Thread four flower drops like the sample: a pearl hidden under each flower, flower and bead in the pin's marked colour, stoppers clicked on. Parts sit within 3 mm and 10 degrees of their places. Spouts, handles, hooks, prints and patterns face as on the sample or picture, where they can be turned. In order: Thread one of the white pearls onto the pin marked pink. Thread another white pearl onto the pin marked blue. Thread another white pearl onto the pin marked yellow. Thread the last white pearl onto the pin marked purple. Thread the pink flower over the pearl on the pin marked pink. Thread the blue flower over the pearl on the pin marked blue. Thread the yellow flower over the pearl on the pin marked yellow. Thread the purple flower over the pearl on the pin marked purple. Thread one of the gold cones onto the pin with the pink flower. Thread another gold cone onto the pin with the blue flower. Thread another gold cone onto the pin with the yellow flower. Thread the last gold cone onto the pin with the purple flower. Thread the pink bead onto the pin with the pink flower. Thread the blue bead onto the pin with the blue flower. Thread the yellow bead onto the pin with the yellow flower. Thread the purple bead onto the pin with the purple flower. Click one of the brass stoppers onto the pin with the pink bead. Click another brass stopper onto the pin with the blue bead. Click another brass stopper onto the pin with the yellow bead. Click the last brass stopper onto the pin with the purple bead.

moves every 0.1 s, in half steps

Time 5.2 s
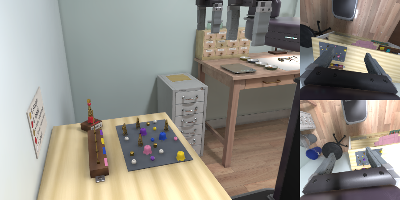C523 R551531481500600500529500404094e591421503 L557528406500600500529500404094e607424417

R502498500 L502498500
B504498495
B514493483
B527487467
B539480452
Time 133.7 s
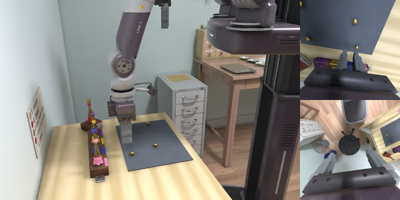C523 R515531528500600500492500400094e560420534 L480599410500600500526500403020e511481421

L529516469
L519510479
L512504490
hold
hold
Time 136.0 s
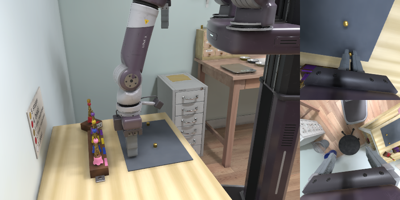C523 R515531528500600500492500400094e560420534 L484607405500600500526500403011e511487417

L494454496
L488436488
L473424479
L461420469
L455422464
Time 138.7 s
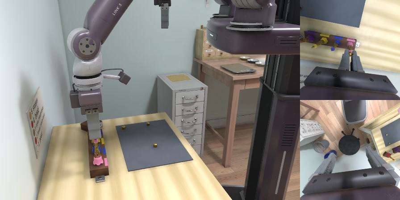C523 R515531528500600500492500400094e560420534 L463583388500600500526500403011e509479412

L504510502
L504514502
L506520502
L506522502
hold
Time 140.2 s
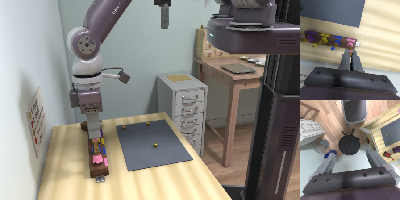C523 R515531528500600500492500400094e560420534 L463583388500600500526500403011e509479412

L502506502
L502502500500500500510
L502500500500500500509
hold
L502498502
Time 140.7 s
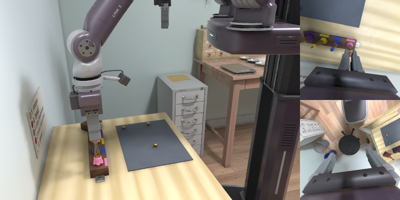C523 R515531528500600500492500400094e560420534 L463584388501600500526500403011e509480411

hold
hold
L504496502
L514496505
L528496509
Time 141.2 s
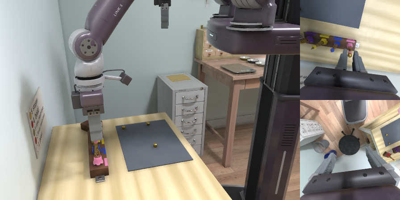C523 R515531528500600500492500400094e560420534 L465584388501600500526500403020e509479411

L553500520
L571508533
Re498498500 L580524549e529480521
L580538561500500500500
L578546565
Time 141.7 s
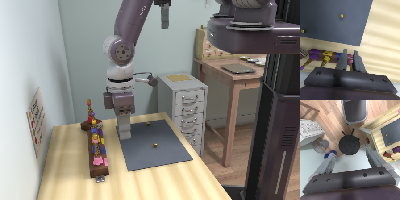C523 R515531528500600500492500400094e560420534 L482590399500600500526500403020e515474415

L578546565
L572542561
L566538554
L554530544
L543522534
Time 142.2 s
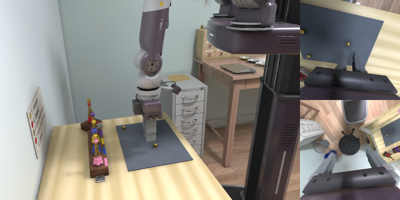C523 R515531528500600500492500400094e560420534 L497600412500600500526500403020e517476421

L529514525
L519510515
hold
hold
hold
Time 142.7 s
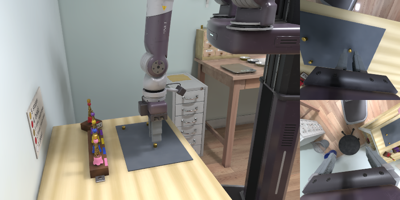C523 R515531528500600500492500400094e560420534 L501602416500600500526500403020e517477423

L502506502
L502514502
L502522500
L502524500
L502520500
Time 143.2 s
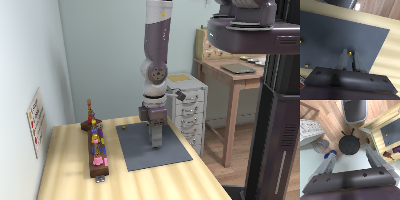C523 R515531528500600500492500400094e560420534 L502607416500600500526500403020e516482422

L500510500
L502504500
hold
hold
L500498502500500500480
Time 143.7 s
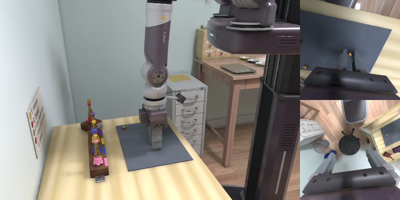C523 R515531528500600500492500400094e560420534 L501608416500600500526500403015e516483422

hold
L502498500
hold
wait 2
L502486502
L498474500
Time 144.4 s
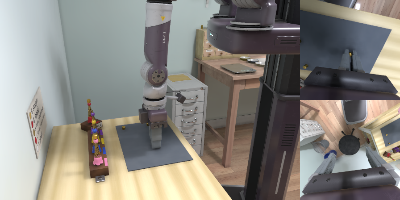C523 R515531528500600500492500400094e560420534 L501608416500600500526500403011e516483422

L488456496
L474444491
L451438484
L431442478
L421444475
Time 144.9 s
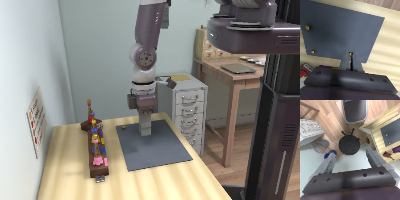C523 R515531528500600500492500400094e559420534 L492594413500600500526500403011e517473422

L417444473
L417446473
L419446473
L427458477
L431468478
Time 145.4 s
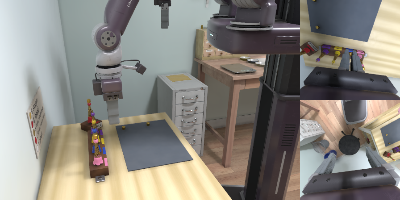C523 R515531528500600500492500400094e560420534 L471581405501600500526500403011e512470421

L443484482
L455494486
L470500491
L482500495
hold
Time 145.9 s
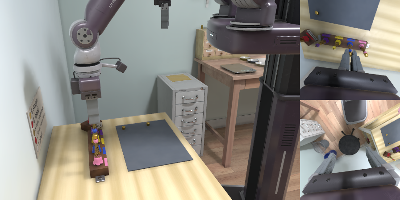C523 R515531528500600500492500400094e560420534 L460580402501600500526500403011e508476420

L500498500
hold
hold
L502502502
L504504502
L504508502
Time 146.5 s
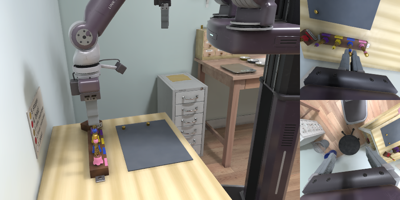C523 R515531528500600500492500400094e560420534 L460580401500600500526500403011e508476420

L502508500
L502510500
L502508500
L502504502
hold
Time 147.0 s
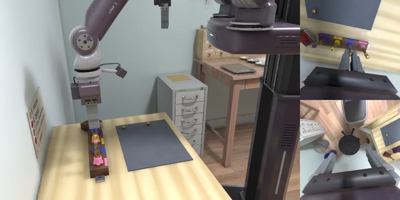C523 R515531528500600500492500400094e560420534 L460583401500600500526500403011e507478419

hold
hold
L502504502
L504510502
L504514502
L506518502500500500500
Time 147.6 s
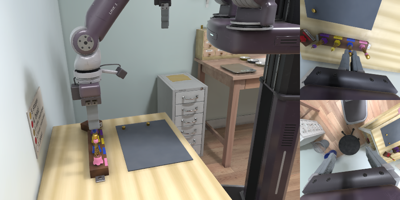C523 R515531528500600500492500400094e560420534 L460584402500600500526500403011e507479419

L506520502
hold
L506510502
L506500502
L504492500
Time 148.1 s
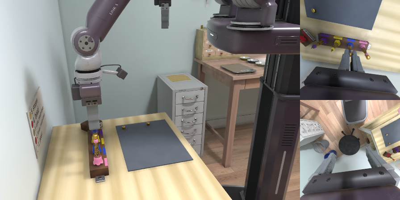C523 R515531528500600500492500400094e559420534 L460584402499600500526500403011e507479419

L502486500
hold
hold
hold
hold
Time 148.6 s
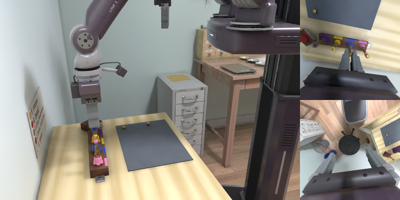C523 R515531528500600500492500400094e560420534 L460582401500600500526500403011e507477419

L502502502
L502504502
L504504502
L504502502500500500510
L502500502500500500509
